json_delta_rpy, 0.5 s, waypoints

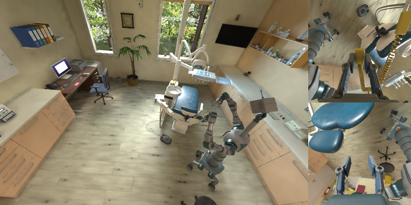R 443 -154 1347, 23 32 -92, -90 -28 -32, 45. L 431 190 1342, 26 -29 -92, 91 -26 34, 23. Base. Camera 335 1307 2419, 48 -56 -68, -73 -69 6

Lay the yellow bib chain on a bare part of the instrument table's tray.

{"right": {"position": {"x": -0.2, "y": -1.3, "z": 0.0}, "rotation": {"roll": 0.1, "pitch": 0.0, "yaw": 0.0}}, "left": {"position": {"x": 11.7, "y": -11.5, "z": 15.2}, "rotation": {"roll": 3.2, "pitch": -0.9, "yaw": -0.7}, "grip": 0.00}, "base": {"forward": 0.1, "left": 0.2, "turn_left": 0.0}}
